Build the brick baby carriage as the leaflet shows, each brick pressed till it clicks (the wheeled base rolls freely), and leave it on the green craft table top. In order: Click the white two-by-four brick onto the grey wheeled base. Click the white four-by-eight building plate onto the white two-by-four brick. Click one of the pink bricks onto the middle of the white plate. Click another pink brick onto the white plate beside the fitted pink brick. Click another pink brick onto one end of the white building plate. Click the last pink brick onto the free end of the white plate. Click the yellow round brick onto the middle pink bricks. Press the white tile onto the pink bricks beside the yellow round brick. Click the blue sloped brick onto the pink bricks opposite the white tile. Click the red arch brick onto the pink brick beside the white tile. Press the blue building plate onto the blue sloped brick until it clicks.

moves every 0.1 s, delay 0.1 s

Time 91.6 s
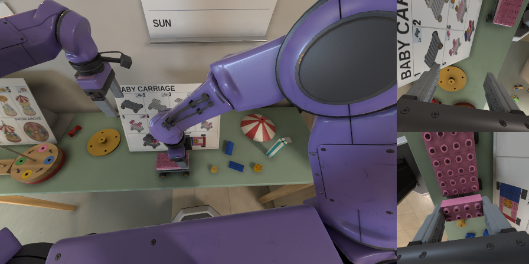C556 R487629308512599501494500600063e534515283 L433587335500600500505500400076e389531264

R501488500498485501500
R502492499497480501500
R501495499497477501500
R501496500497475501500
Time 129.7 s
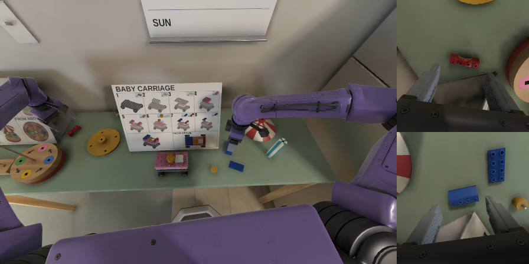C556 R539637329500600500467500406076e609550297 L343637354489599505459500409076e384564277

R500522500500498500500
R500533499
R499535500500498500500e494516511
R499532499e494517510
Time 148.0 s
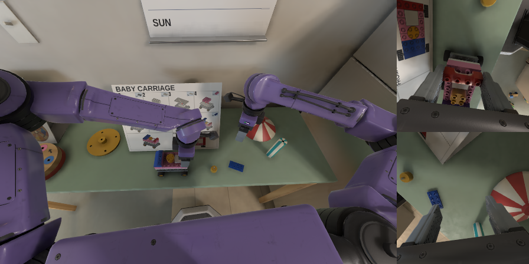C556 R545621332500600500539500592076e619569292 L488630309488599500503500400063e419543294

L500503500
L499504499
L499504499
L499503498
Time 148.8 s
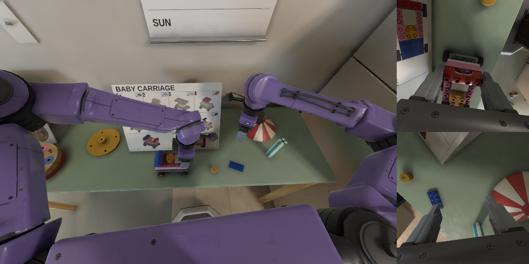C556 R545621332500600500539500592076e618569292 L488632308488599500503500400063e419544295

hold
hold
L500503500
L500505500
L500506500
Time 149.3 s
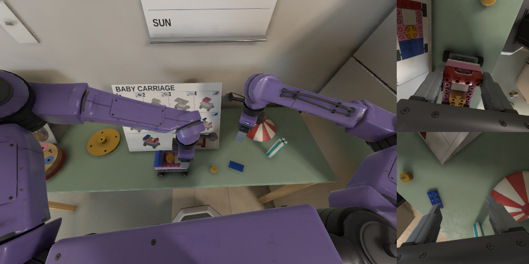C556 R545621332500600500539500592076e618569292 L488632308488599500503500400063e419544295

L500506500
L499506500
L499507500
hold
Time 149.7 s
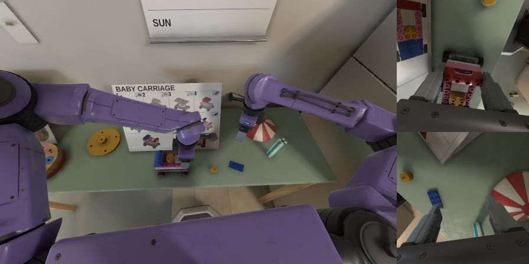C556 R545621332500600500539500592076e618569292 L488633309488599500503500400063e419544295

L499506500
L499504500
L499501500
hold
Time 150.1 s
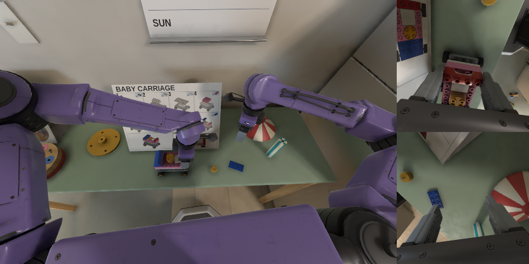C556 R545621332500600500539500592076e618569292 L488633309488599500503500400063e419544295

hold
hold
hold
L500501500500500500513
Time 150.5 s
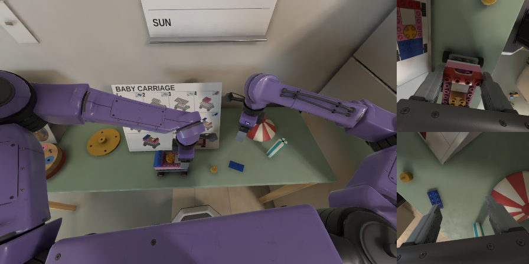C556 R545621332500600500539500592076e618569292 L488632308488599500503500400063e419544295

hold
hold
hold
L501498500
L500490500
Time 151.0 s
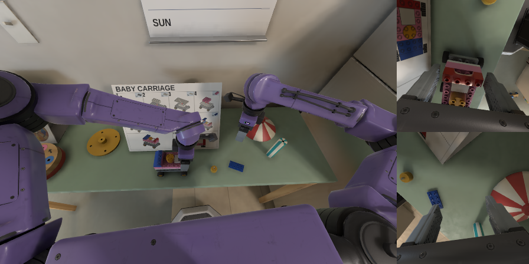C556 R545621332500600500539500592076e619569291 L488633308487599500503500400076e419544295

R500500500500500500487 L500481500
R499500497500499500500 L497471501
R498501495500499500485 L493465503500500499500
R497507491 L482460509500500498500
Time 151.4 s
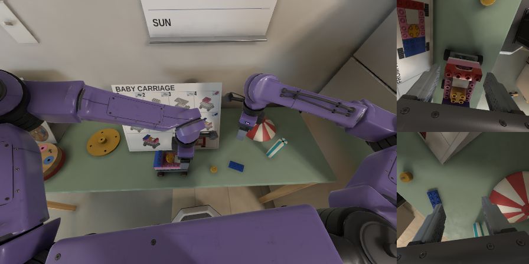C556 R545621332500600500539500592063e618569291 L488628308488599500503500400076e418542294

R496514489500500500497 L470458515
R496519483e503509497 L457458521499500497500
R495520477e505511494 L449460525499500497500
R496521465 L444463527499500497500
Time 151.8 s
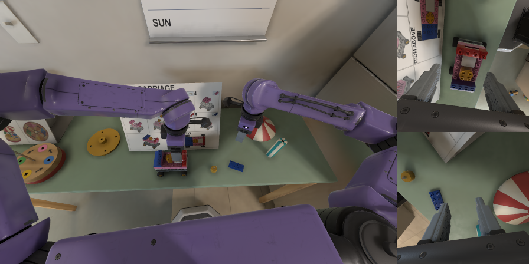C556 R544625328500600500538500592044e619571290 L478614313490600500503500400076e405536284

R497522456 L442464528500500497500
R499524453 L441464528500500497500
R500524456 L441464529500500497500
R501522466 L441465529500500498500
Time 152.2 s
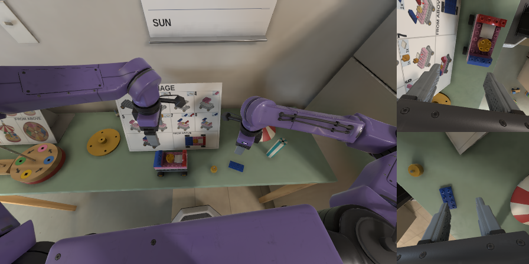C556 R543631317500600501539499592044e622573287 L462604321494600500503500400076e396535276

R501519476 L442466529500500498500
R501512487 L445468527500500498500
L450471524500500498500
L460477519500500498500
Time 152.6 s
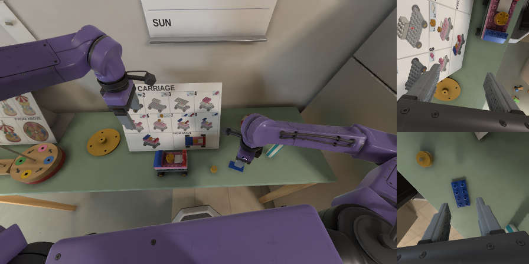C556 R543637308500600501539499592044e624575284 L445593330498600500502500400076e389535268

R500501499 L471482515
L483490509
L491494505500499500500
L497498502
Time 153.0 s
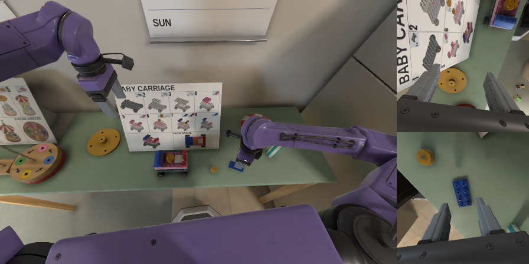C556 R543638307500600500539500592044e624575284 L434587335500600500502500400076e388534265

hold
L500500500500500500500
hold
R500501500 L500500500
R500511500500499500500
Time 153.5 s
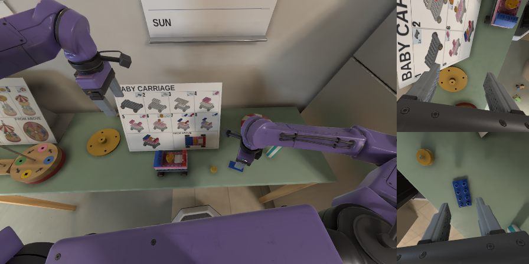C556 R543638307500600500538500592044e624575284 L433586335500600500503500400076e388534265

R499522500500498500500
R499531500
R499535500500498500500
R500532500
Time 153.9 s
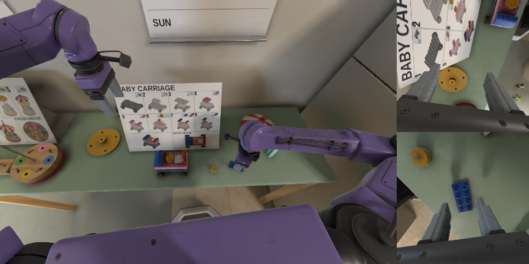C556 R543645307500600500537500593044e623577285 L433586335500600500503500400076e388534265

R500527500500499500500e498513501
R500517500
hold
hold
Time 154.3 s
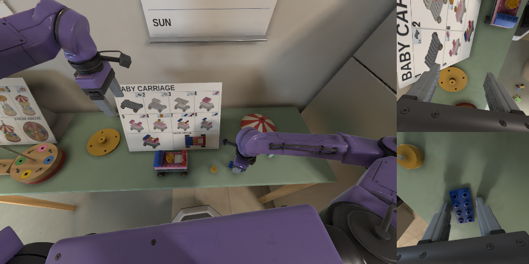C556 R543653307500600500536500593044e622580286 L433586335500600500503500400076e388534265

R500501500500500500475
hold
hold
hold
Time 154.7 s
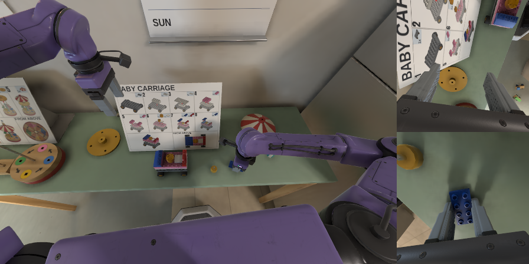C556 R543653308500600500536500593031e622581286 L433586335500600500503500400076e388534265

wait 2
R500492500
R498484501500502500500
R491477506500506500500
R481476511500511500500
R467474517500516500500
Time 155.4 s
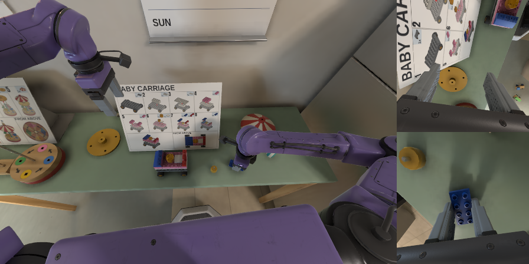C556 R542649308500600500538500593031e622580286 L433586335500600500503500400076e388534265

R455472521500520500500
R446471523500523500500e455490548
R441471521500524500500
R440471517500524500500
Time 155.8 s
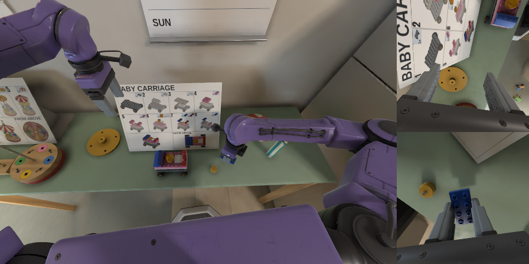C556 R530641314500600500555500583031e612577298 L433586335500600500503500400076e388534265

R440471511501524501500
R442472504501525501500e446479530
R444474497501525501500
R445476490500525501500
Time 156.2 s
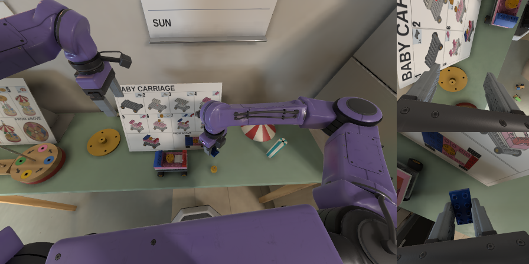C556 R510631318500600500577500563031e591569313 L433586335500600500503500400076e388534265

R445478485500524501500
R443480482500524500500e442475512
R440482482500524500500e439479509
R439486484500525500500
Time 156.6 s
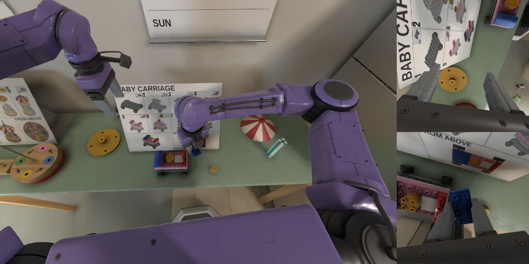C556 R494625314500600500590500544031e578563316 L433586335500600500503500400076e388534265

R439490486500524501500
R445498488500522501500
R454504491501520501500e454495496
R467509494501516501500
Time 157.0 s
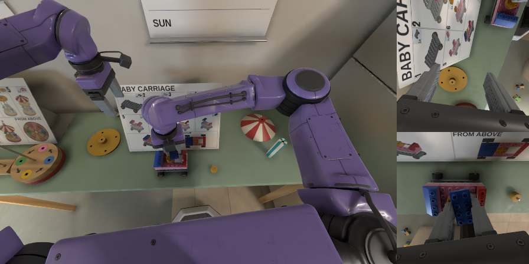C556 R474622309501600499599499516031e555557317 L433586335500600500503500400076e388534265

R479512496501512501500
R490512498500507501500
R496509499
R499506500
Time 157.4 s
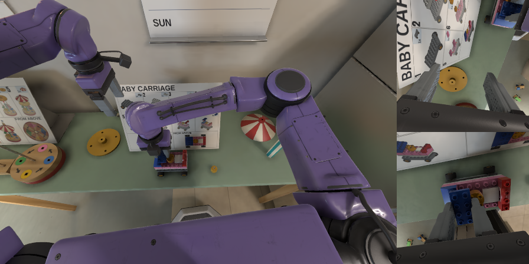C556 R467625308500600500600500504031e550557316 L433586335500600500503500400076e388534265

hold
R500502500
hold
hold
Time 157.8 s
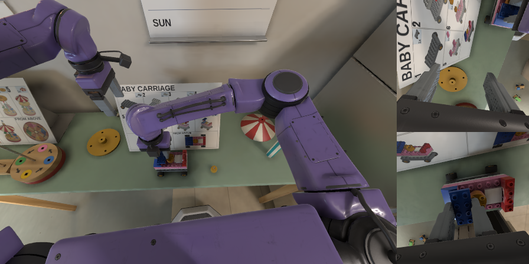C556 R467626308500600500600500503031e549558316 L433586335500600500503500400076e388534265

hold
R498501499
R497502499
R496503499
R498504500
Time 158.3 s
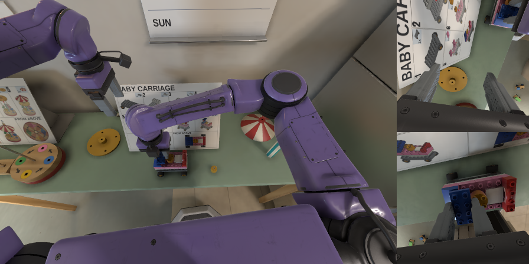C556 R466627308500600500600500503031e549558316 L433586335500600500503500400076e388534265

R499505500
R500505500
R500504499
R500502498
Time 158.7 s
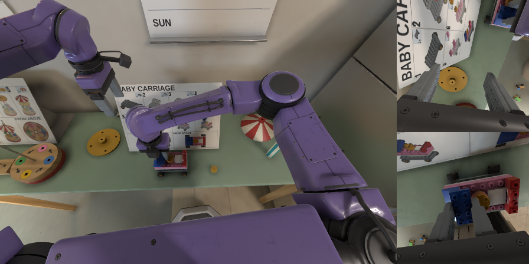C556 R465628308500600500600500503031e548559316 L433586335500600500503500400076e388534265

R500502498
R500502499
hold
hold
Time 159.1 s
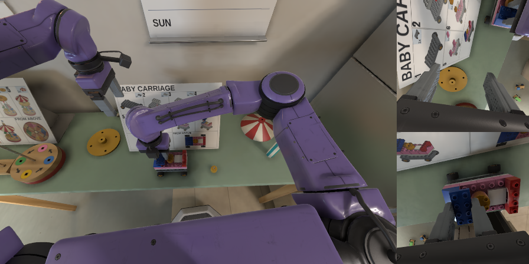C556 R465628308500600500600500503031e548559316 L433586336500600500503500400076e388534265

hold
R500499500
R500497500
R500495500
R500493500
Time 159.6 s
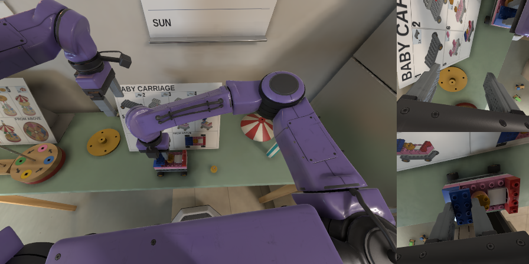C556 R465628308500600500600500503031e548559316 L433586335500600500503500400076e388534265

R501496500
hold
R501501500
hold
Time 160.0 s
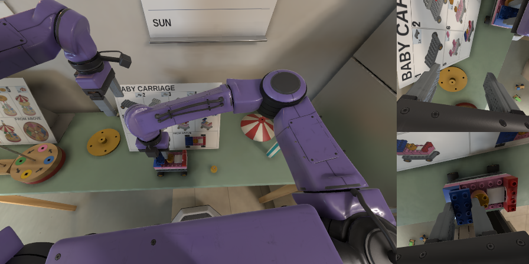C556 R465626308500600500600500503031e548558316 L433586336500600500503500400076e388534265

R500501500
hold
hold
R499502500
R499503500
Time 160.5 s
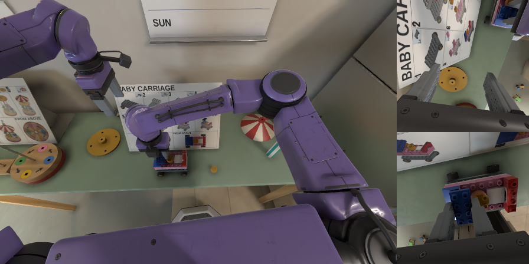C556 R465627308500600500600500503031e548558316 L433586335500600500503500400076e388534265

R499504500
R499504499e500506501
R500504499
R500503498
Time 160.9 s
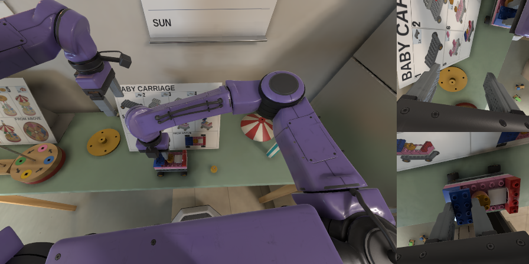C556 R465628308500600500600500503031e548559316 L433586335500600500503500400076e388534265

hold
hold
hold
R500500500500500500500
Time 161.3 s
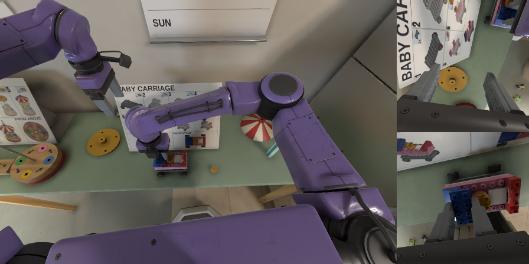C556 R465628308500600500600500503031e548560316 L433586335500600500503500400076e388534265

R500497500
R500495500
R500493500
hold
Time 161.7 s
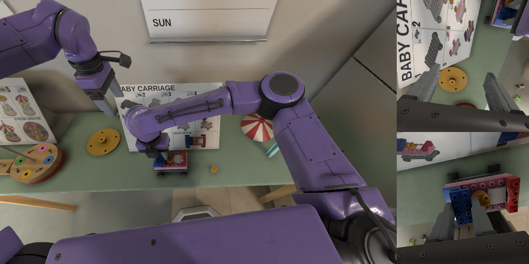C556 R465627307500600500600500503031e548559316 L433586335500600500503500400076e388534265

R500499500
hold
R500502500
hold
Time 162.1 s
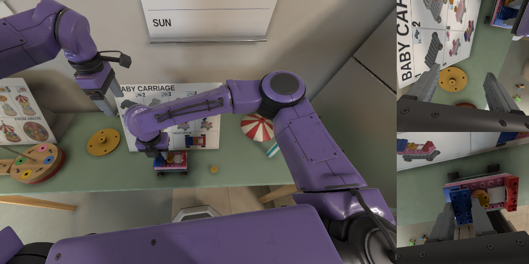C556 R465627308500600500600500503031e548559316 L433586335500600500503500400076e388534265

hold
hold
R500501500
R501502500
R501503500
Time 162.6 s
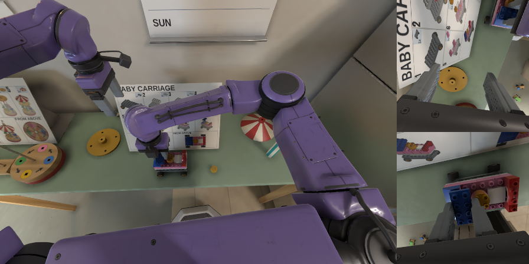C556 R465627307500600500600500503031e548559316 L433586335500600500503500400076e388534265

R500504500
R500504499
hold
hold
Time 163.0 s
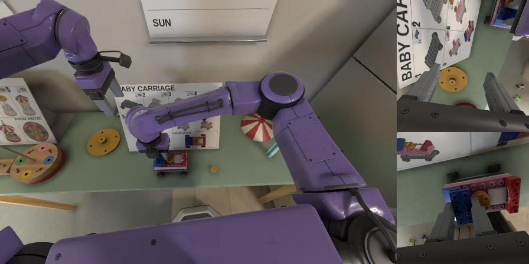C556 R465628307500600500600500503031e548559316 L433586335500600500503500400076e388534265

hold
hold
R500501500500500500510
hold
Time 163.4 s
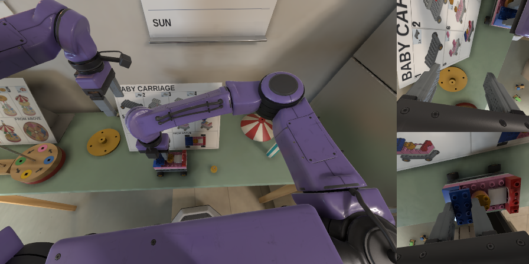C556 R465628307499600500600501503031e548559316 L433586335500600500503500400076e388534265

hold
hold
R500497500
R500492500
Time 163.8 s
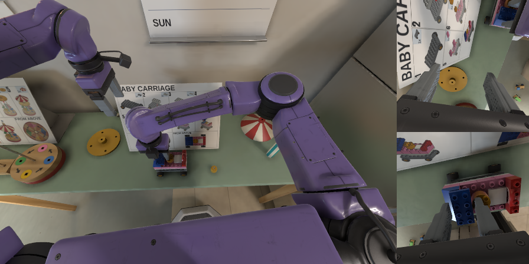C556 R465628307499600500600501503041e548559316 L433586335500600500503500400076e388534265

R500487500
R500485500
R498488500
R493492499
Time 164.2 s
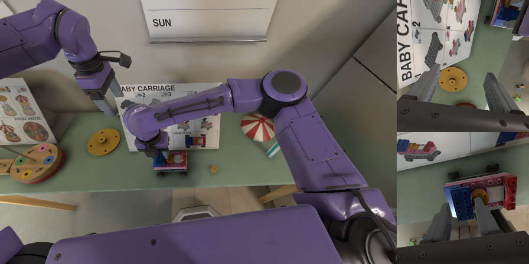C556 R465625307499600500600501503041e548557316 L433586335500600500503500400076e388534265

R488495499e488503498
R485497499e485503497
R487499500
hold
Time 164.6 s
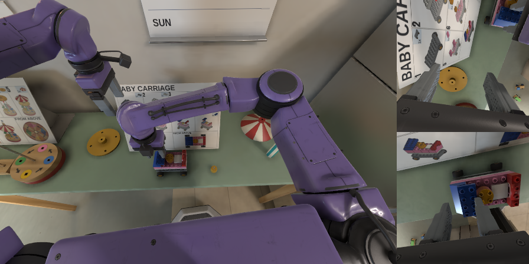C556 R461623307500600500600500503041e544557315 L433586335500600500503500400076e388534265

hold
R499500500500500500500
R500500500500500500472
hold
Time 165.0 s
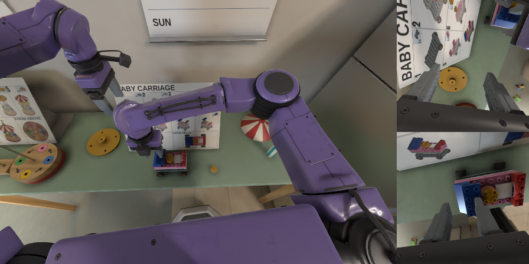C556 R460623307500600500600500503040e543557315 L433586335500600500503500400076e388534265

hold
hold
R500501500
R500505500
R500508500
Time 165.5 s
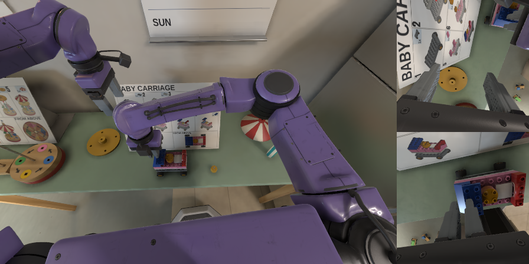C556 R460623307500600500600500503013e543557315 L433586335500600500503500400076e388534265

R500509500
R500508500
R501508500
R501508500
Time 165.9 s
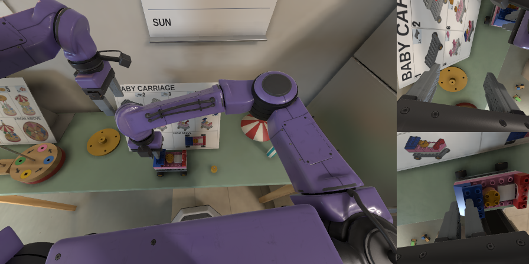C556 R460626307500600500600500503013e543558315 L433586335500600500503500400076e388534265

R501510500
R500510500
hold
R500506500
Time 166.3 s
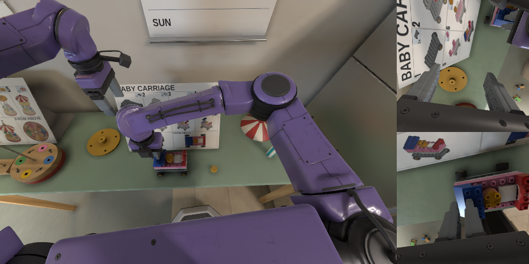C556 R460627308500600500600500503013e543559315 L433586336500600500503500400076e387534265

R501502500
R501499500
R501496500
R500495500
